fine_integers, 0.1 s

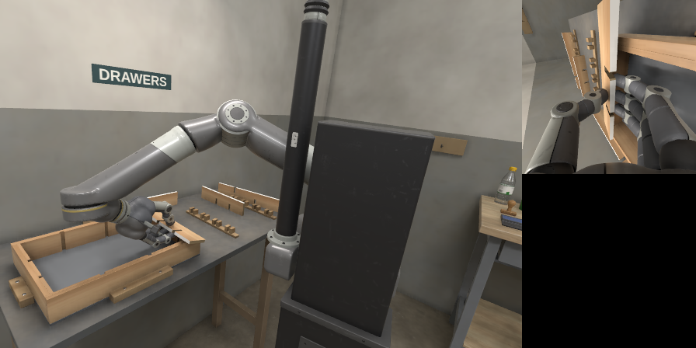R -85 535 91, 85 -1 -53, -52 17 -83, 6, tips 0 -13 176, 30 13 178, 0 17 178, -30 20 178. Base. Camera -656 -46 499, 87 42 -27, 46 -88 10
-8518,53504,9125,-14434,17235,-8053,595,0,-1254,17557,3034,1293,17838,0,1671,17775,-3034,2022,17783,0,0,0

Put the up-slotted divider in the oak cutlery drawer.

-8526,53434,10000,-14445,17234,-8062,0,0,546,16657,3034,-41,17266,0,546,17410,-3034,983,17434,4,0,-2
